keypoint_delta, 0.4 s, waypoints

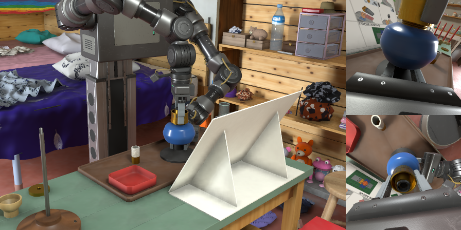R 31 446 1320, 0 100 0, -12 -1 99, 57. L 32 549 1324, -18 14 -97, -98 0 18, 36. Camera 592, 1 32 95, 100 -2 0

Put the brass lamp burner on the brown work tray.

R502497500547500541450500456 L500499500513503498487503503
